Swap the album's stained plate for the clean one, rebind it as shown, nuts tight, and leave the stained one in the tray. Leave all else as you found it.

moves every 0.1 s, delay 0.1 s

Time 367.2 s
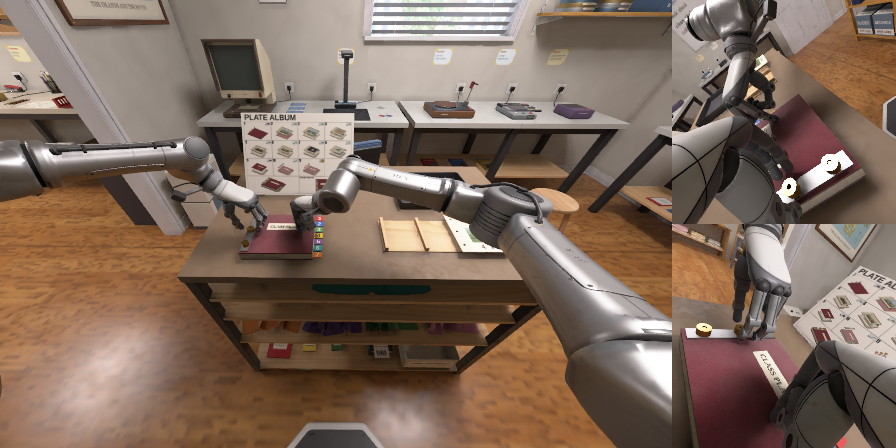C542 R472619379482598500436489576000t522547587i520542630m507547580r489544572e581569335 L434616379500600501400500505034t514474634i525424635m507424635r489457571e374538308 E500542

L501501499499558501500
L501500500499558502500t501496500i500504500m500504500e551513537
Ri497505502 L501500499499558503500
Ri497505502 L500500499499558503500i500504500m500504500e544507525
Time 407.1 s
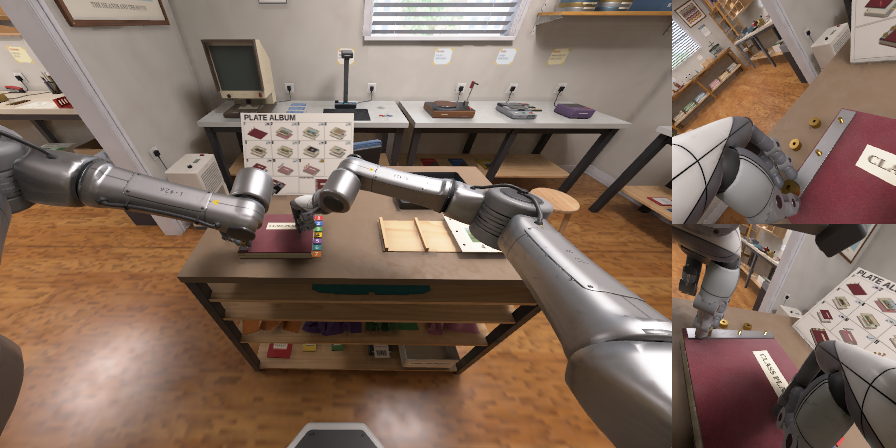C542 R472619379482598500436488576000t522548587i519552635m507547580r489544572e581569335 L433616365500600500589500455014t516467635i526436635m506437635r488453560e384535317 E500542

L500499499500558500500t500502500i500497500m500497500
L500500499500558499500t499506499i500494499m500492499r500501503e462498458
L500499499500558499500t499508500i500491500m500487500r500501505
L501499499501558498500t499506500i499492500m500491500r500501506
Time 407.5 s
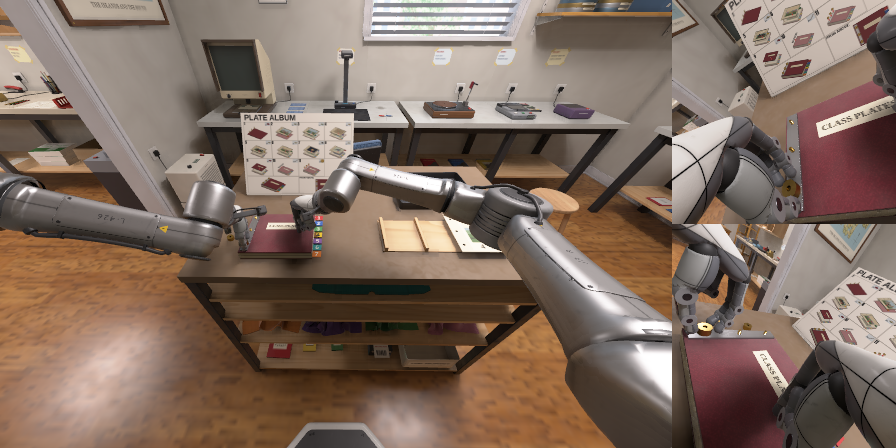C542 R472619379482598500436488576000t522548587i519552635m507547580r489544572e581569335 L434616365499600499528499404023t515471634i526432635m506431635r488454562e370533303 E500542

L500499499501557498500t500502500r501501506e480490467
L499498499500552498500r501501505
L500497500500547498500i500499500r501502504
L502498500500540498500
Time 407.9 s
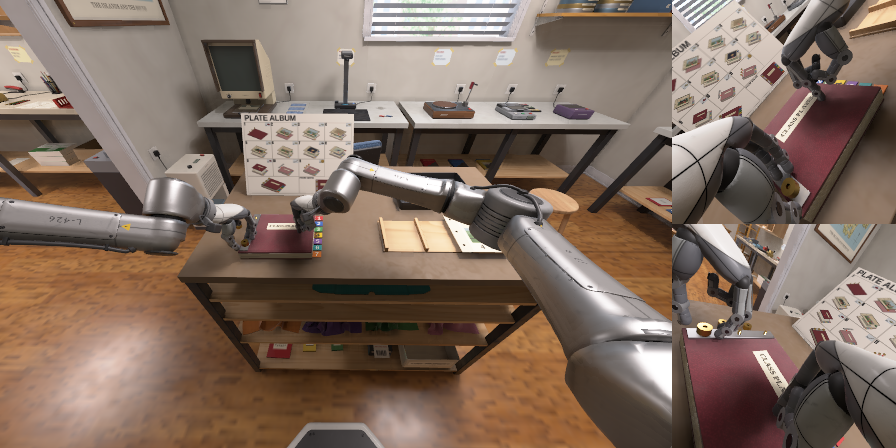C542 R472619379482598500436488576000t522548587i519552635m507547580r489544572e581570335 L434616364498600499453498412033t515474634i525425635m506424635r489455569e362529290 E500542

L501498501500530498500r500501502e521464513
L500498501500522499500
L499497502501518500500e517481513
L501498501500519501500
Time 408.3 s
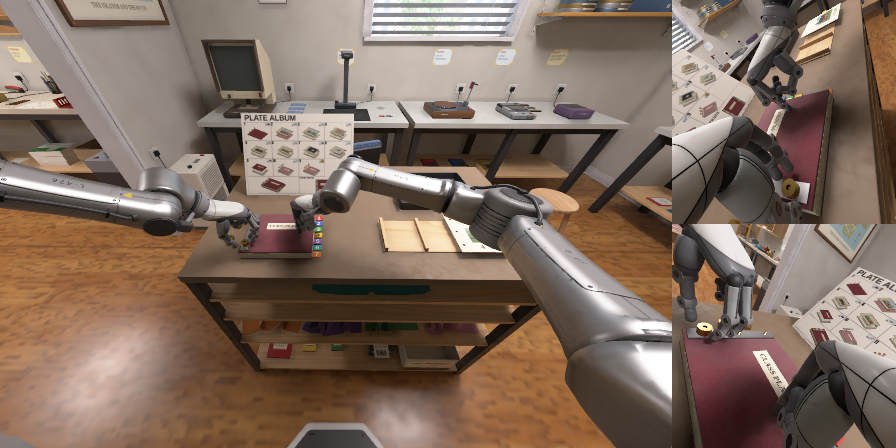C542 R472619379482598500436488576000t522548587i519552634m507547580r489544572e581570335 L433616365500600500421500438034t515474634i526424635m506424635r490457571e368516293 E500542

L501500499499525501500e492530506
Ri499505501 L502500499499533500500
L501499498499541500500
L502498499499548500500
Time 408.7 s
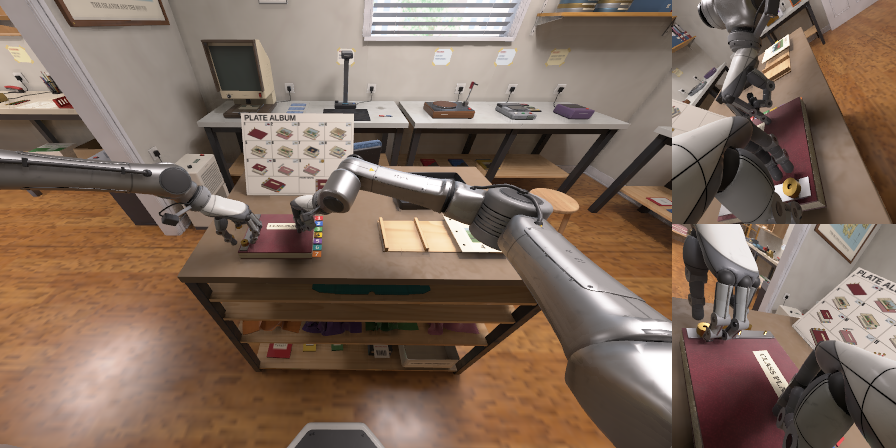C542 R472619379482598500436488576000t522548587i519551634m507547580r489544572e581570335 L433616365499600501404500473034t515474634i526424635m506424635r489457572e367523295 E500542

Ri498507502 L502499499499553500500e521527535
Ri499506502 L502501500499556500500
Ri498508502 L501501500499558500500e535519540
Ri499507502 L501501500499558501500t500499500m501501500
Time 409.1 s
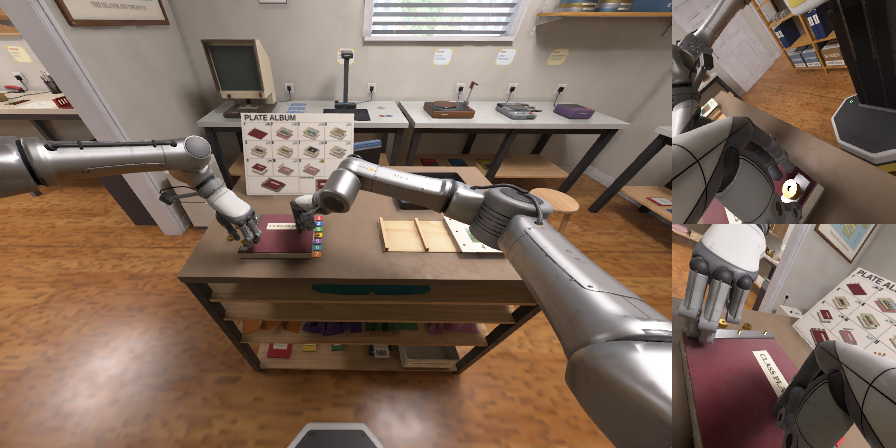C542 R472619379482598500436488576000t522548587i519552634m507547580r489544572e581569335 L434616365501600501412500547034t515474634i526424635m506424635r489457572e373534306 E500542

L501500500499557502500t501496500i500504500m501504500e540512536
L500501500499557502500t501495500m500505500
L500501500499557502500i500504500m500505500e535506525
L500501499500558502500t501496500i500505500m500505500
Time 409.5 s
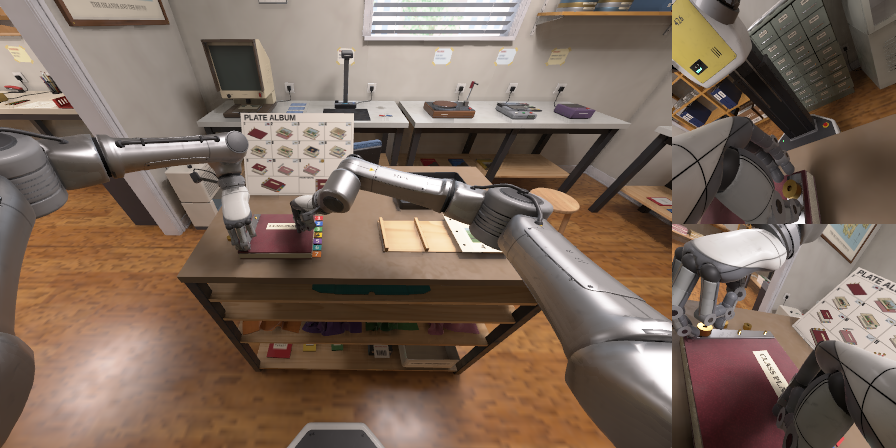C542 R472619379482598500436488576000t522548587i519552635m507547580r489544572e581569335 L434616364502600500474500597026t515470634i526428635m507428635r489457572e386539319 E500542

L500501500501558502500m500505500e523500514
L500501500501556502500t500497500i500505500m500505500e521490511
L500500500501539503500t501497500i500505500m500505500
L500499500500517503500t501496500i500505500m500505500
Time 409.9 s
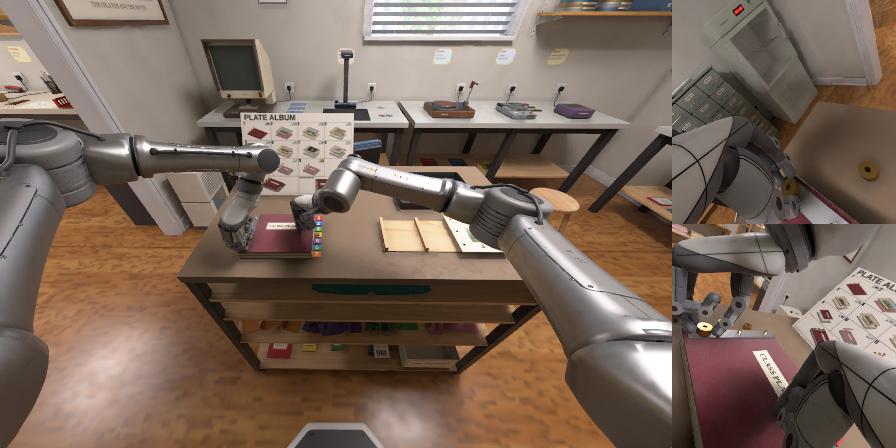C542 R472619379482598500436488576000t522548587i519552635m507547580r489544572e581569335 L434617364502600499551500586018t516467634i526433635m507434635r489456572e395538325 E500542

Lt500501500i500505500m500505500
Ri499506501 Lt500499500i500501500m500501500
L500500500501500500500t501494499i499502499m500502499r500500499
Lt501489497i499503498m500503497r500500497
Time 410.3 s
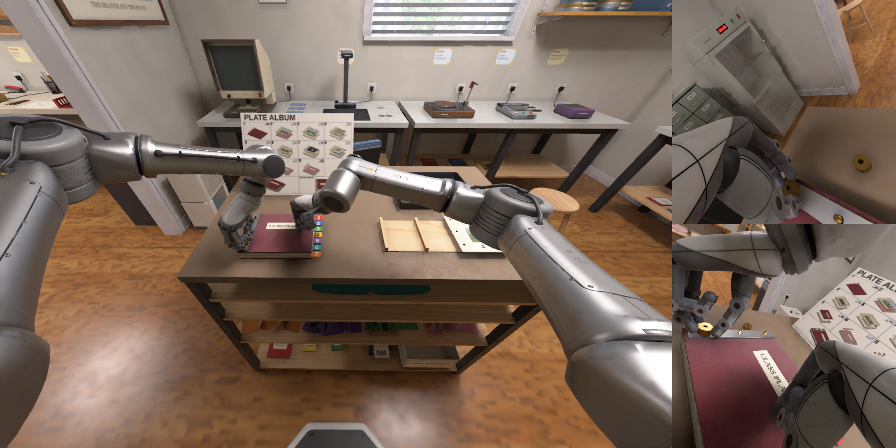C542 R472619379482598500436488576000t522548587i519552635m507547580r489544572e581569335 L433616364500600499557501582015t515468635i526436636m507437636r489457572e396537325 E500542

Ri498507502 L500499500500491500500t501490498m500503498e503500502
L500499500500470500500t501492498m500504498r500500497
L500499500500450500500t501491498r500500497e494502497
Ri499506501 L499499500500442500500t501491497i499505499r500500497
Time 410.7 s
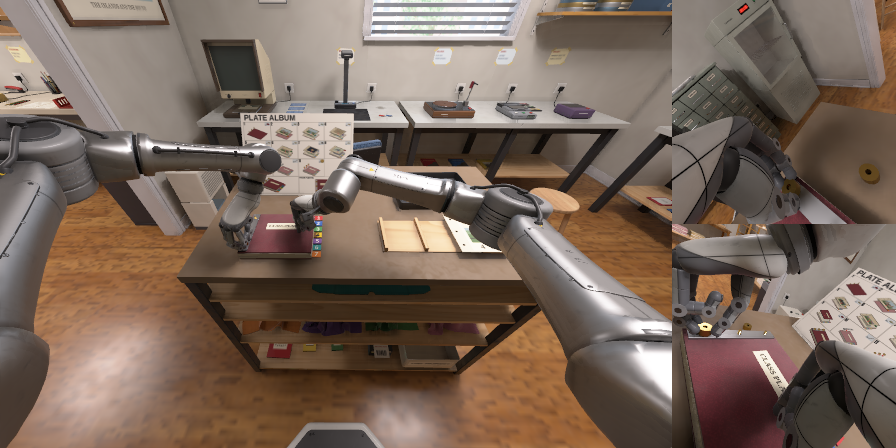C542 R472619379482598500436488576000t522548587i518553635m507547580r489544572e581569335 L434617364500600500533500594013t516466634i526436635m507437635r490456568e396537325 E500542

L499499500500441500500t501489497r500500497e480501488
Ri499505501 L499499499500440500500t501489497m499505498r500500497
L499499499500440499500t501489497r500499497e469494477
Ri499504501 L499499499500440499500t501489497r500499497
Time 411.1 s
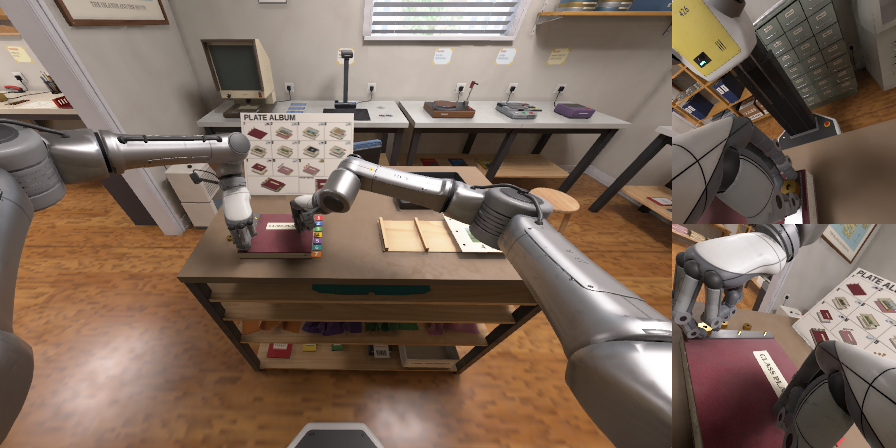C542 R472619379482598500436488576000t522548587i518553634m507547580r489544572e581569334 L434617365499600500451499587012t516465634i526436635m507438635r490456564e387536320 E500542

Ri499504501 L500498499500441499500t501489497e466488468
Ri499503501 L500498499500441499500t500489497i499505498r500499498
L500498499501445499500t500489496e473481466
L500498498501451499500t500489497r499499499
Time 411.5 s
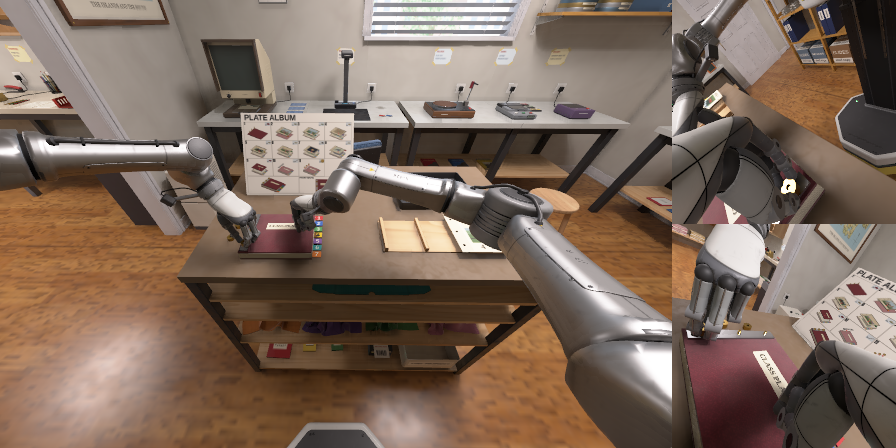C542 R472619379482598500436488576000t522548587i518553634m507547580r489544572e581569334 L434617365499600499402499522012t516465634i526436635m506438635r489455561e374531307 E500542

Ri499503501 L500498498501458499500t500490497r499499499e490476478
Ri499502501 L501498498501465499500t500490497
L501499499501469500500t500490497
L501499499501473500500t500490497
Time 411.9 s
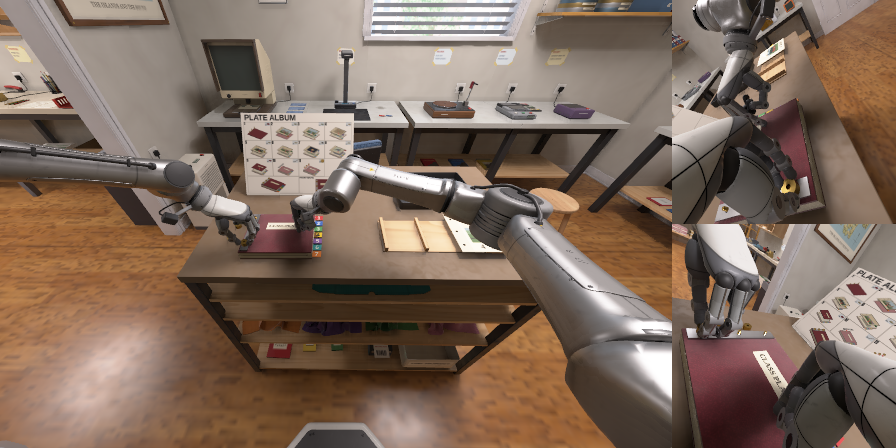C542 R472619379482598500436488576000t522548587i518553634m507547580r489544572e581569335 L433617365500600499406499466012t516465634i526436635m506437635r489454560e369521297 E500542

Ri499502501 L501499500501476500500t500490497e524461505
Ri499501501 L500498500500482500500t500491497e517474504
L501498498500487500500t499491498m500503499
L502499497500490499500t499494498i499505498m500502499e483519491
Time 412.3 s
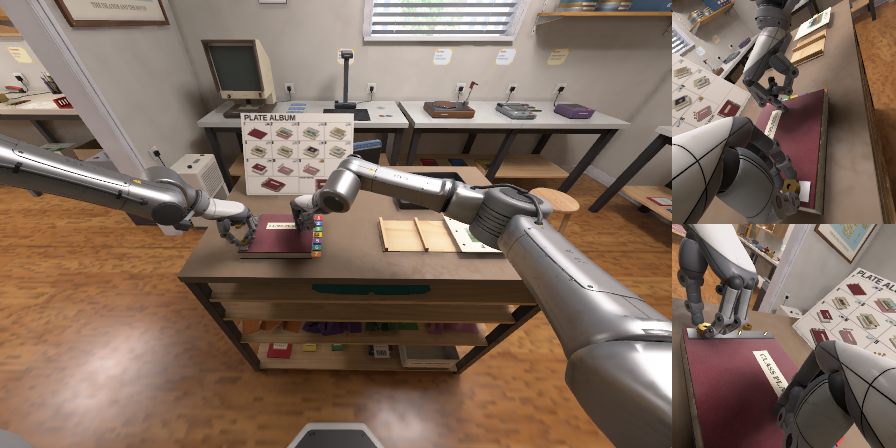C542 R472619379482598500436488576000t522548587i518552635m507547580r489544572e581570335 L433616365499600499421499439012t516465634i526436635m506438635r488454560e375508297 E500542

L502499497501490499500t499492498m500503499
L502499498501491500500t499491497i499506498m500504498
Ri499504501 L501499499501491500500t499490497m500505498
L502499499500491500500t499491497
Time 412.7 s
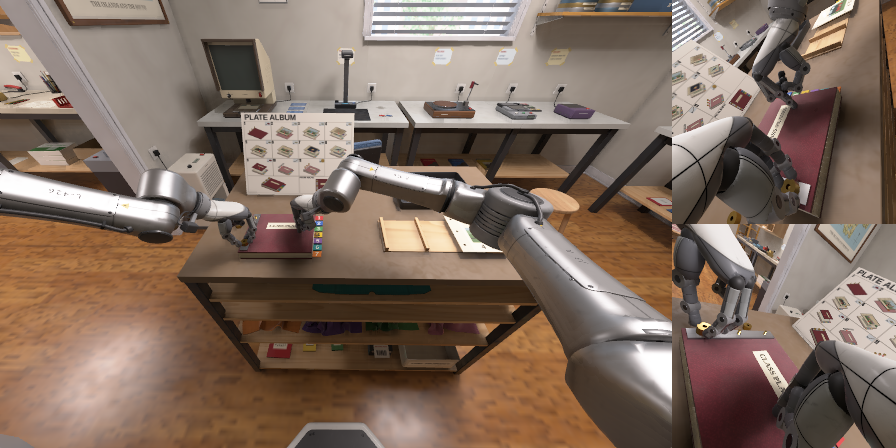C542 R472619379482598500436488576000t522548587i519551634m507547580r489544572e582569335 L434616365499600500430499429012t516465634i526436635m506437635r488454560e368516292 E500542

Ri499504501 L501499499500487500500t499491497
Ri499505501 L501499499500475500500t499491497
L501499499500462500500t499490497
Ri499506502 L501499499501452500500t499491497
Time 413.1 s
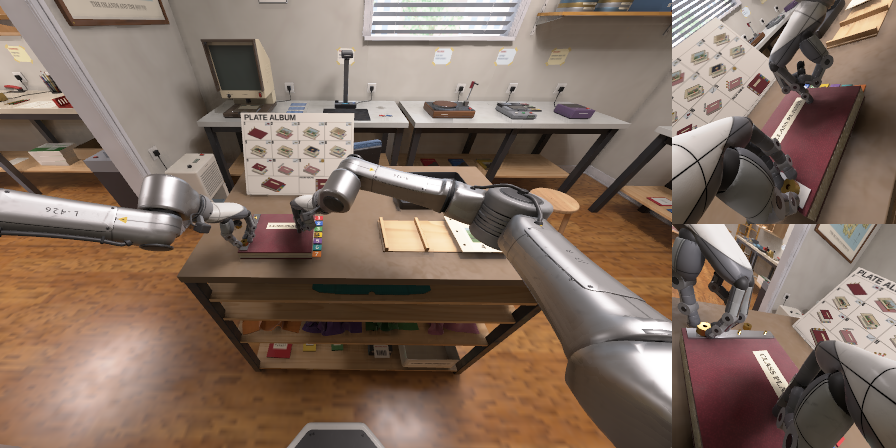C542 R472619379482598500436488576000t522548587i519551634m507547580r489544572e581569335 L433616365499600499452499412011t516464634i526436635m506437635r488454560e363524290 E500542

L502499499501446500500t499491497e510516523
L502499499501442500500t499491497
Ri499504501 L502499500500441501500t499491497e532505544
Ri499504501 L501499500500441501500t499490497
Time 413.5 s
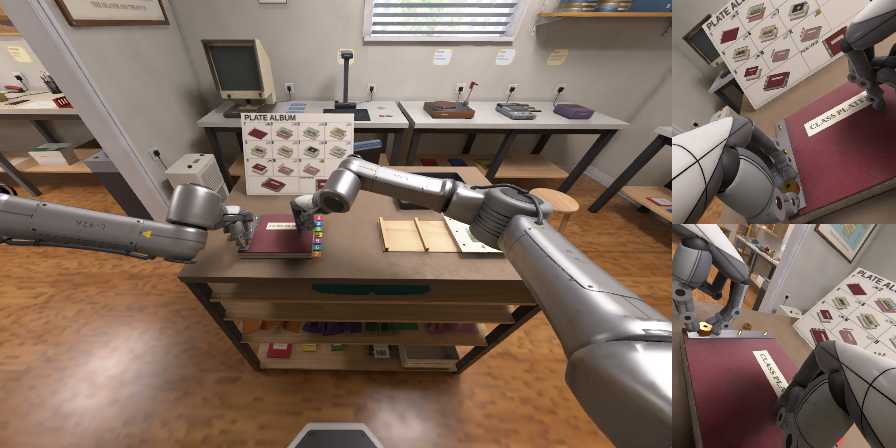C542 R472619379482598500436488576000t522548587i519552635m507547580r489544572e581569335 L433616365501600500527500404012t516465634i526436635m506438635r488454560e366532297 E500542

L501499500499441502500t499490497e543501545
Ri499505501 L501499499499441502500t499489498m500503499e548494542
Ri499506502 L502499499499446502500t499492498i499503499m500502499
Ri498507502 L502499499499468502500t500497499i500501500m500501500
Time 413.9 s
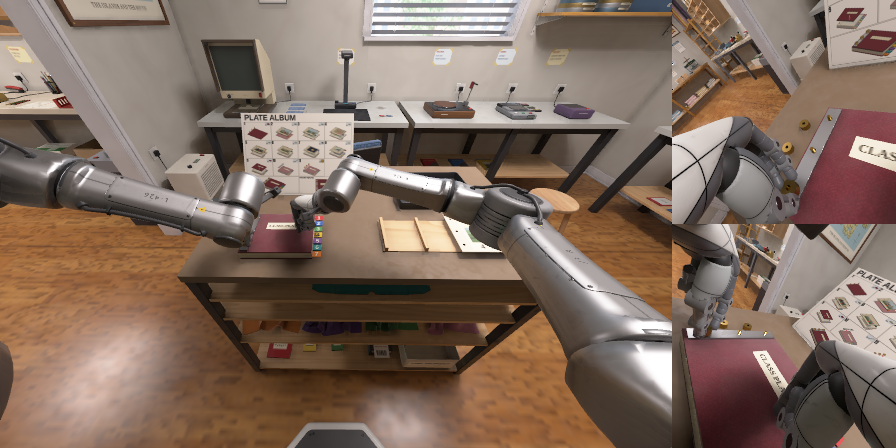C542 R472619379482598500436488576000t522548587i518553634m507547580r489544572e581569335 L433616365501600501590499456012t516466634i526437635m506438635r488454560e381532314 E500542

Ri498508502 L501499499498495502500t500500499i500499500m500499500
Ri499503501 L500499500498525501500t500501500
L500498500499546500500t500501500i500499500e473495477
L500498499500555500500t500501500i500499500m500499500
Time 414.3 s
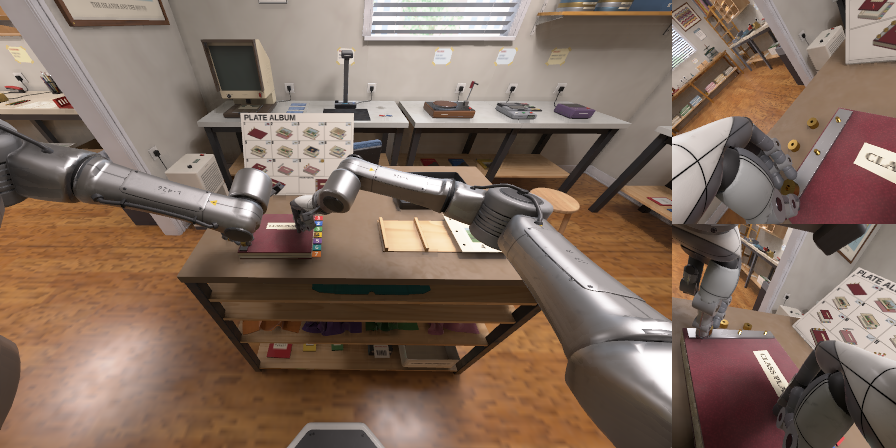C542 R472619379482598500436488576000t522548587i518552635m507547580r489544572e581569335 L433616365500600500587500451015t516467634i526436635m506436635r488454560e384532316 E500542

L501499498500557500500t500503500i500496500m500497500
L501500498500558500500t499507500i500491500m500490499r500501504e462501459
Ri499503501 L500500499500558499500t499508500i500490500m500487499r500501506
L500499499500558498500t499505500m500491500r500501507e473493461
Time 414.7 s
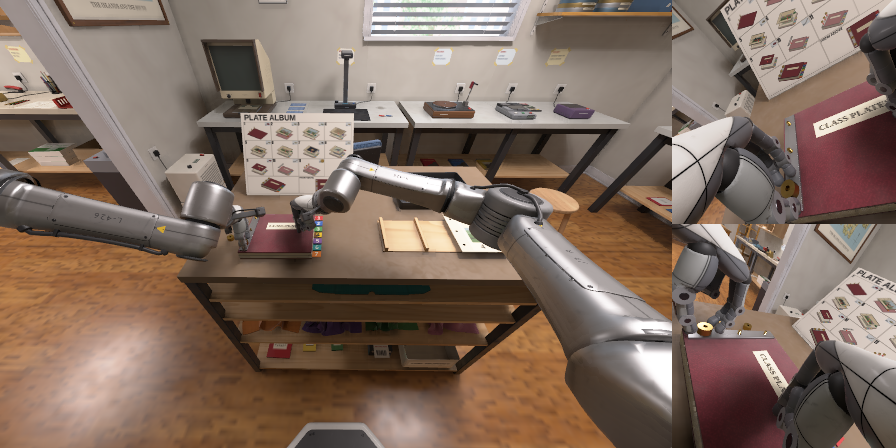C542 R472619379482598500436488576000t522548587i519552635m507547580r489544572e581570335 L434616365498600499524500403026t515472634i526430635m506430635r489454562e370531302 E500542

L499499499500557498500t500501500r501501506
L499498499500553498500i499499500r501501505
L500498499500548498500m501501500e508471498
L501497501500536498500r500501502
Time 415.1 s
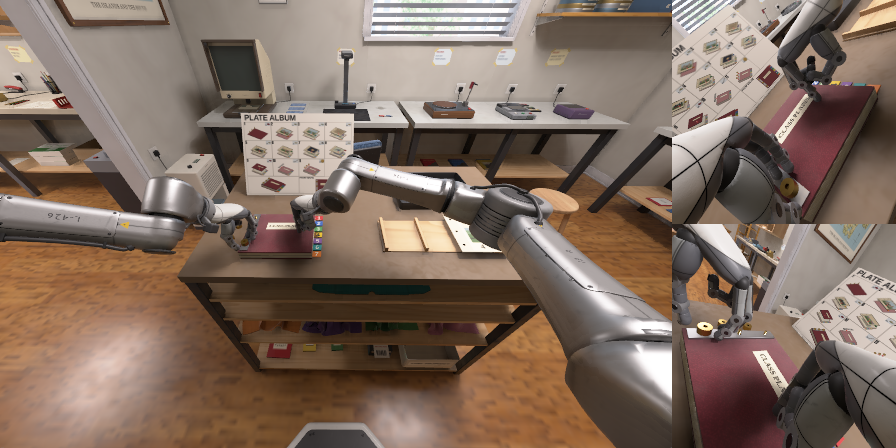C542 R472619379482598500436488576000t522548587i519552635m507547580r489544572e581570335 L434616364499600499449499414034t514474634i526425635m506424635r489456570e363526290 E500542

L501497502501522499500
L501498501500513499500
L500499499499511500500e527470516
L500499501500510501500
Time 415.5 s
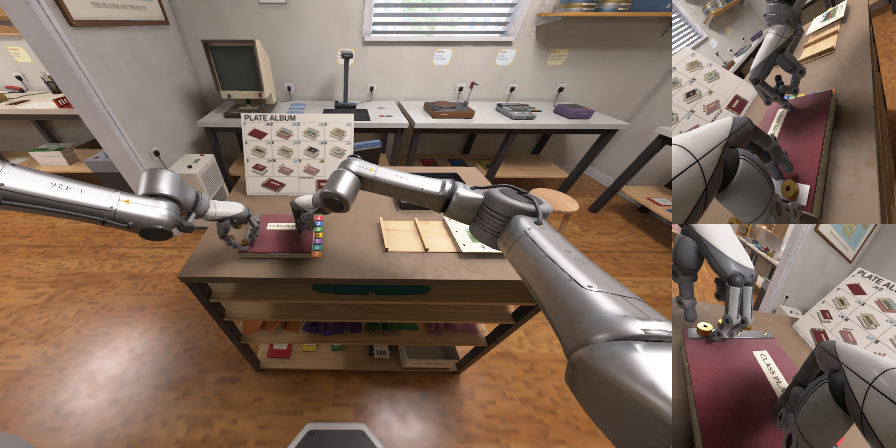C542 R472619379482598500436488576000t522548587i519552634m507547580r489544572e581570335 L434616365500600500424500435034t515474634i525425635m507424635r489457571e370514293 E500542

L501500500500510501500e508497508
L502500499500511501500
L501500498499514500500
L500499499499524501500
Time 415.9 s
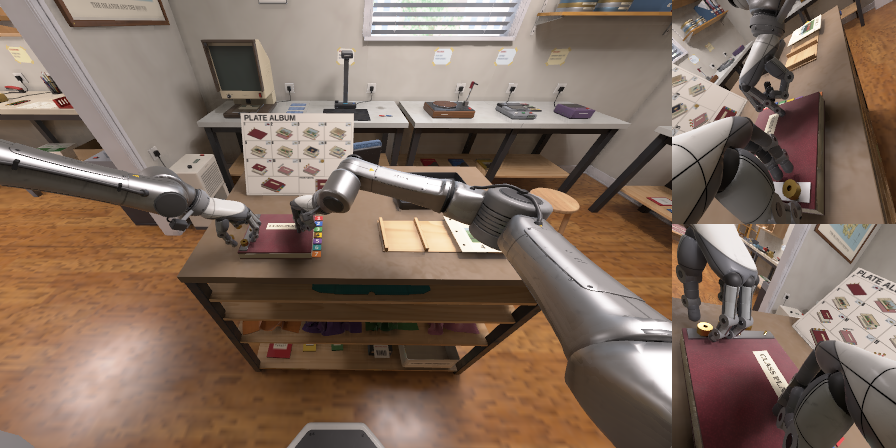C542 R472619379482598500436488576000t522548587i519552635m507547580r489544572e581570335 L433616365500600500415500447034t515474634i525425635m507424635r489457571e373511296 E500542

L500499499499535501500
L502499499500545500500e502537520
L502499500499551499500
L502500500499555499500e524527537
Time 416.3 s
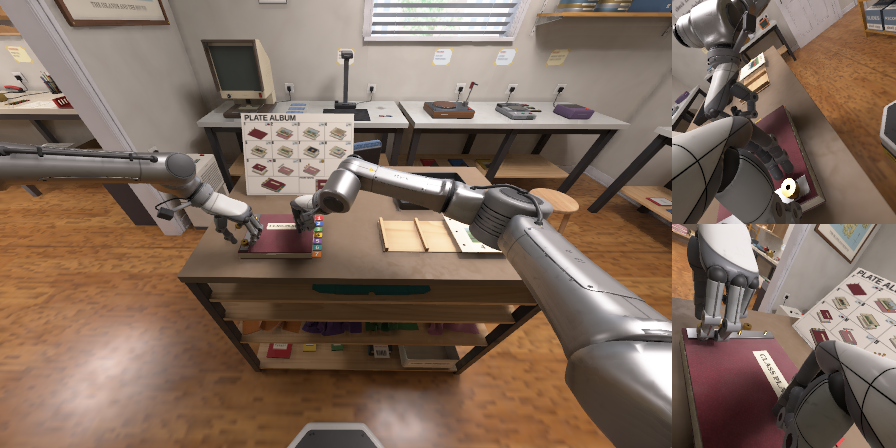C542 R472619379482598500436488576000t522548587i519552634m507547580r489544572e581570335 L433616365499600501400499498034t515474634i525425635m507424635r489457571e368526298 E500542

L501501500499556500500
L502501500499557501500e537517540
L501501500499558501500t500499500i500501500m500502500
L501500500499558502500t501496500i500504500m500504500e540511534
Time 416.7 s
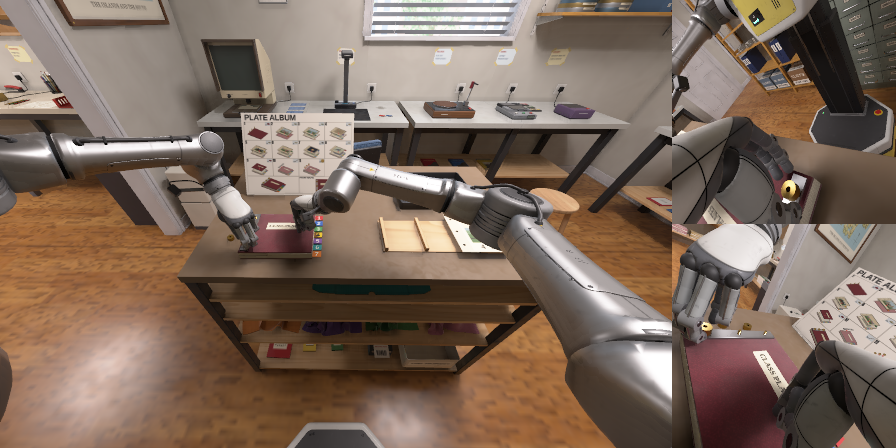C542 R472619379482598500436488576000t522548587i519551634m507547580r489544572e581569335 L434616364501600501429500570034t515474634i525425635m507424635r489457571e378535312 E500542

L500501500500557502500
L500501500500557502500t501496500i500503500m500504500e533505523
L500501500500558502500t500497500i500503500m500504500
L501501501501558503500t500497500i500503500m500504500e522500513
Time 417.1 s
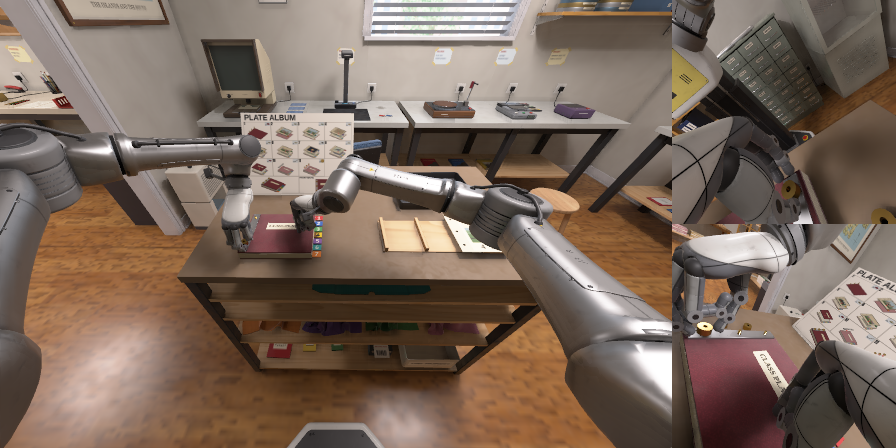C542 R472619379482598500436488576000t522548587i519552634m507547580r489544572e581569335 L433616364502600500503500600025t515470634i525429635m507429635r489457571e390538322 E500542

L501501501501550502500t500497500i500503500m500504500
L501500500501530502500t500497500i500504500m500504500
L500500500501511502500t500497500m500504500
Lt500502500i500504500m500505500
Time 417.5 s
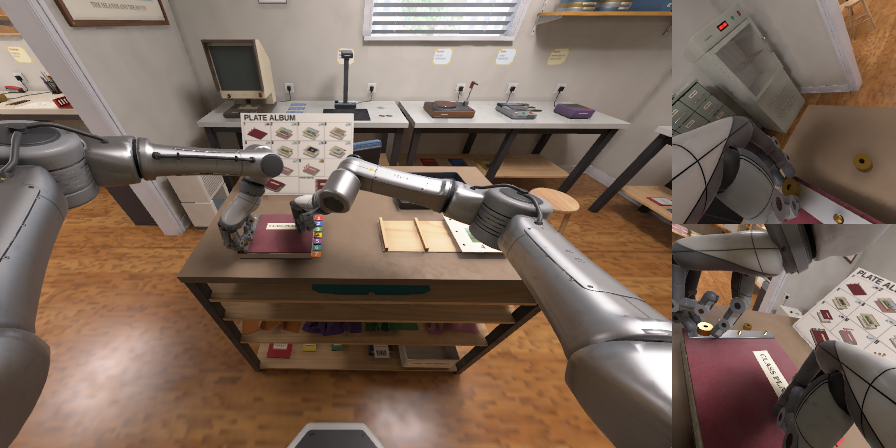C542 R472619379482598500436488576000t522548587i518552635m507547580r489544572e581569335 L434617364501600499556500583019t516467634i525432635m507433635r489457571e395538325 E500542

Li500504500m500505500
L500499500i500504500m499500500
Lt500499500i500499500m499501500
L500500501500483500500t500494499i500501499m499502499r500500499
L500500501500460500500t501490498i499503499m500505498r500500497e498502499
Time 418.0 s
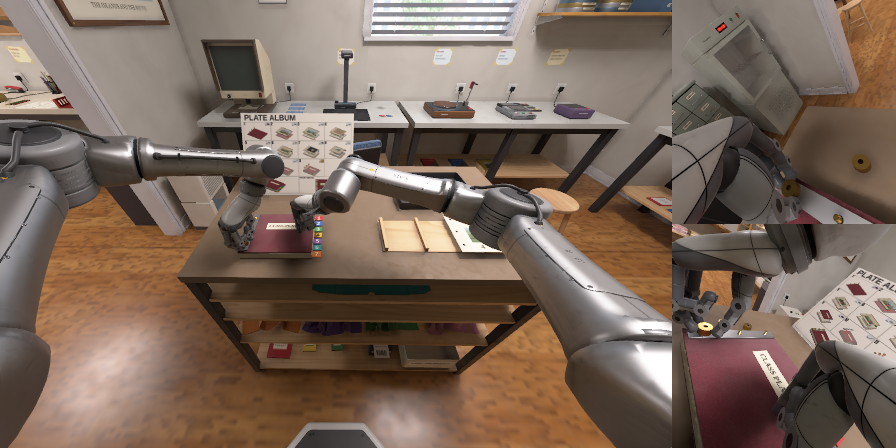C542 R472619379482598500436488576000t522548587i519552635m507547580r489544572e581569335 L433617364500600500557500582017t515469634i526436636m507436635r489457571e395538325 E500542

L500499500500445500500t501489497i499505498m500506497
L500498500500441500500t500491498r500500497e484499490
L500499500500441500500t500491498i499505499m500506498r500500497
L500499500500441499500t500491498i499505499m500506498r500500497e472496480
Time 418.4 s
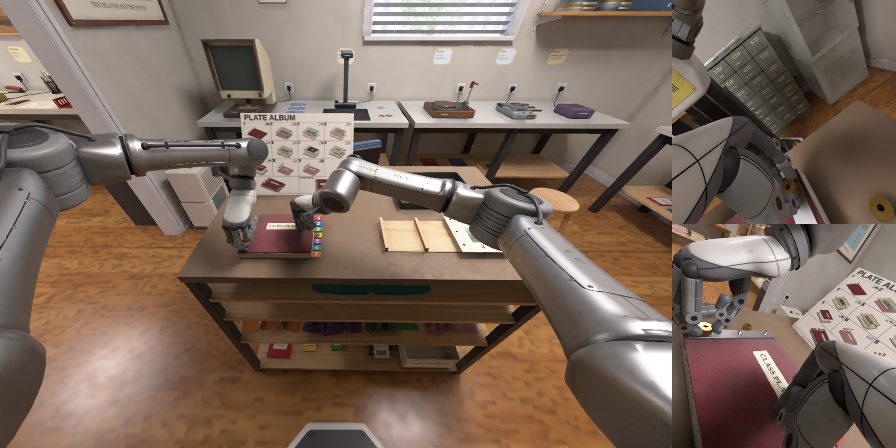C542 R472619379482598500436488576000t522548587i519552634m507547580r489544572e581569334 L433617364499600500493500600012t516465634i525436635m507437635r489457568e391538323 E500542

L500499500500440499500t500491498r500500497
L500498500500440499500t500491497r500499497e465490469
L499498499501441499500t500491497r500499497
L499498499501441499500t500491497r500499497e468482463
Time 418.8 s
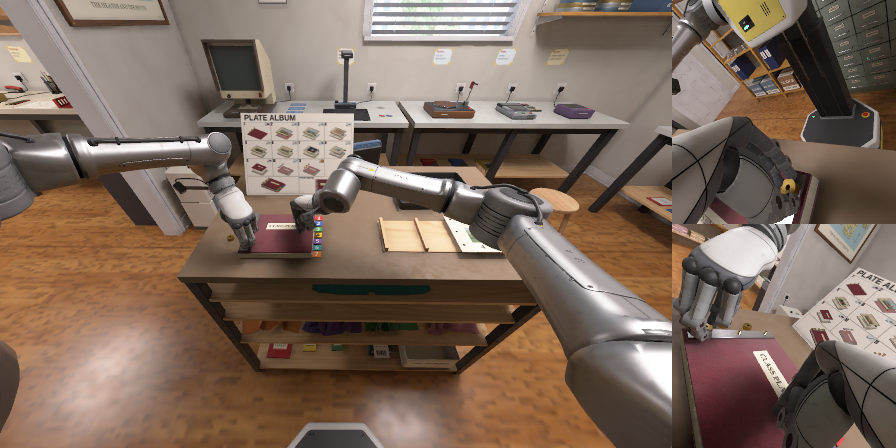C542 R472619379482598500436488576000t522548587i519552635m507547580r489544572e581569335 L434617365499600499421499561012t516465634i525436635m507438635r489456564e379535312 E500542

L500498499501447499500t500491497
L500498499501454499500t500491498r500499498
L500498499501461499500t500491498e491479480
L500499499501466499500t500491498r500498499
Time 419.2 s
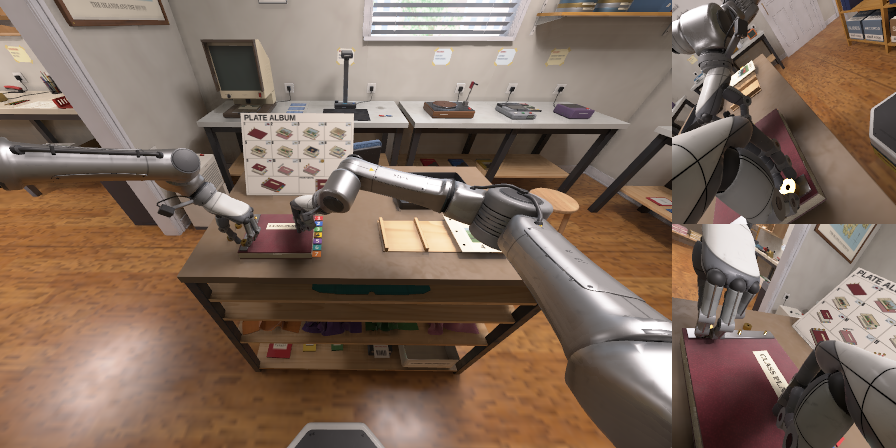C542 R472619379482598500436488576000t522548587i519552635m507547580r489544572e581569335 L433617365499600499400499490012t516465634i525436635m507437636r489455561e368528299 E500542

L500499500501471500500t500492497
L500499500501475500500t500492497
L500499500501477500500t500492498i499506498e506481497
L501499499500479500500t500492498e496498494
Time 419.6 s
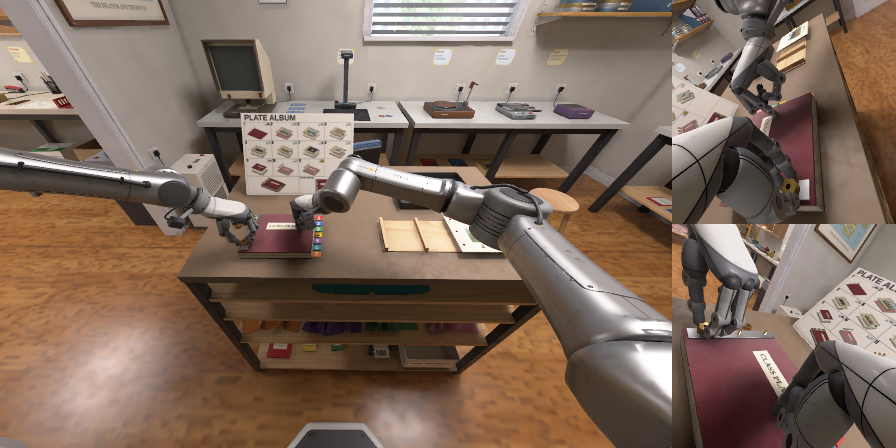C542 R472619379482598500436488576000t522548587i519552635m507547580r489544572e581569335 L433617365499600499414499450012t516465633i526435635m507437636r489453560e369517295 E500542

L501499498500481499500t500492498
L501499498501482499500t500491497
L501499498501478500500t500491497
L501499498501468500500t500491497
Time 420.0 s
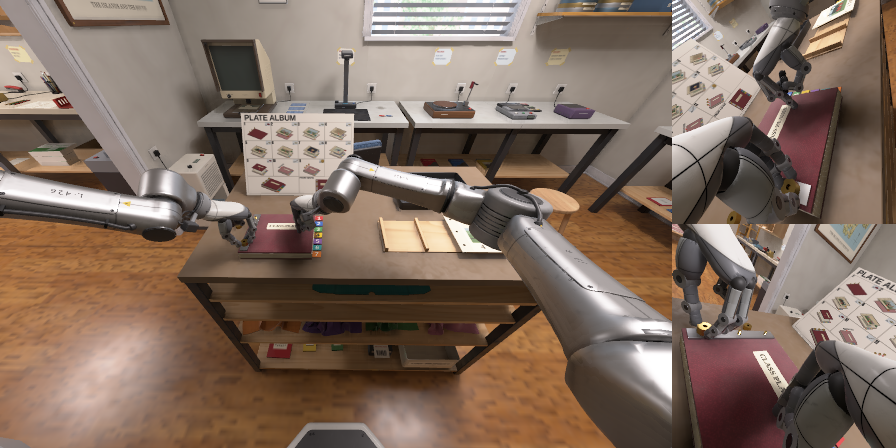C542 R472619379482598500436488576000t522548587i519551634m507547580r489544572e581570335 L433617365500600499431499427012t516465634i526436635m507438635r489453560e365521291 E500542

L501499499501458500500t500492498
L501499499501450500500t500492498e503521513
L501499499501445500500t500492498
L502499500501442500500t500492498e524509537
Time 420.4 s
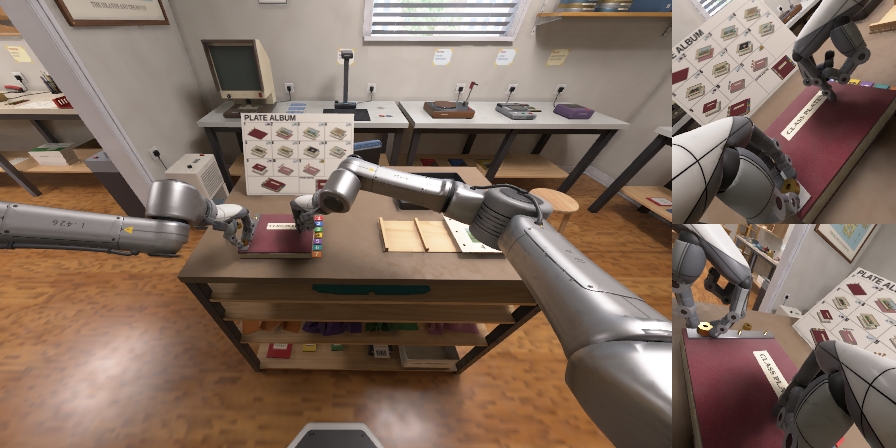C542 R472619379482598500436488576000t522548587i519552634m507547580r489544572e581569335 L433617365500600499480499402012t516465634i526436635m507438635r489453560e362531291 E500542

L502499500500441501500t500491497
L502499499500441501500t500491497e541502547
L502499499500441502500t500490498
L501499500499440502500t500490498e545498541
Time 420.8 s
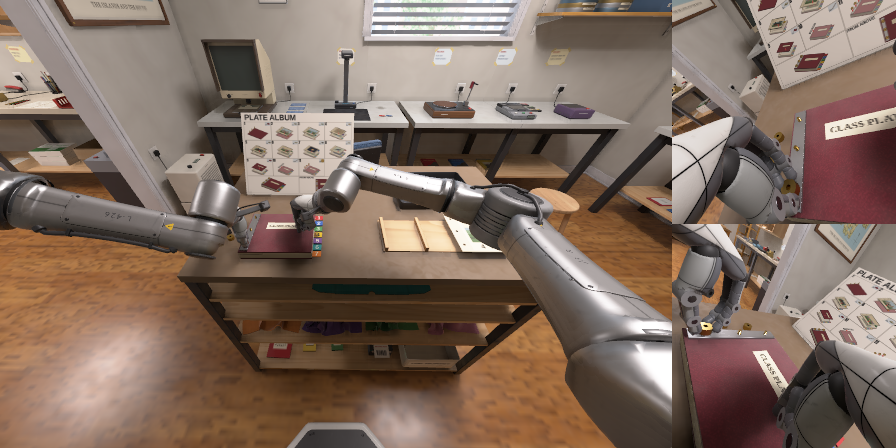C542 R472619379482598500436488576000t522548587i519552634m507547580r489544572e581569335 L433616365502600500559499419012t516466634i526436635m507438635r489453560e373534306 E500542

L502499499499450502500t500494499i499502499m500503499
L502499499500473502500t500498499i500499500m500501500
L501499500500501502500t500500499m500499500
L501499500500530501500t500501500i500499500e486495488
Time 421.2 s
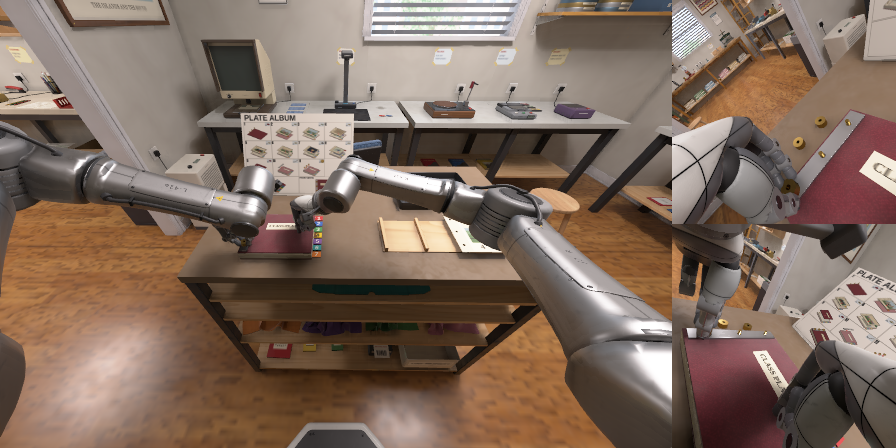C542 R472619379482598500436488576000t522548587i519552634m507547580r489544572e581570335 L433617365501600500596500472013t516466634i526436635m507438636r489453560e385534318 E500542

L501498500500549500500t500501500m500499500
L500498499500556500500t500501500i500498500m500499500
L500499499500557500500t499504499i500496500m500496499e461499461
L501500499500558499500t499508500i500491500m500489499r500502504
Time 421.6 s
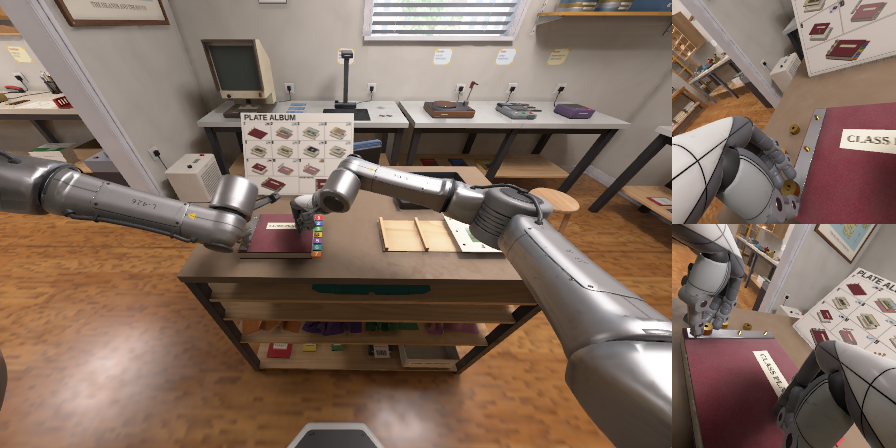C542 R472619379482598500436488576000t522548587i519552635m507547580r489544572e581569335 L433616365499600500566500425017t516468634i526434635m507436636r489453560e376532309 E500542

L501499499500558499500t499508500i500491500m500487499r500503507
L500499499500558498500t499505500m500492500r500502508e475493462
L500499499500555498500t500501500r500501506
L500498500500551498500t500499500r500500504
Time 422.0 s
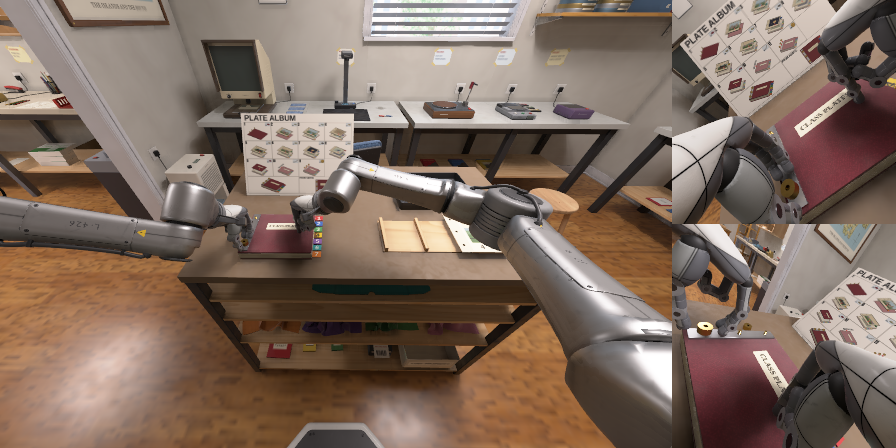C542 R472619379482598500436488576000t522548587i519552635m507547580r489544572e581570335 L434616365498600499489498401035t514476634i526425635m507424635r489456567e364531294 E500542

L500498500500546498500e509471500
L501497501501535498500r500500502
L501497501501524498500
L500498500500517499500
